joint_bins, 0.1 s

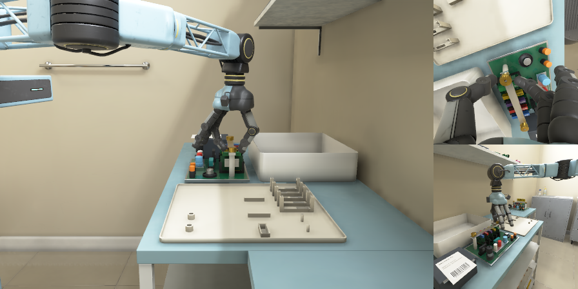R joints 29 89 86 93 92 -86 78, 754 184 108, -3 0 -100, -97 26 3, 35, tips 0 -30 176, 30 104 172, 0 28 177, -30 104 171. Torso joints 594. Camera 830 -856 321, -12 97 -20, 99 12 0

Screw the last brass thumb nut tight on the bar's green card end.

128 127 129 128 129 128 128 96 128 126 128 128 130 125 128 131 128 128 132 125 128
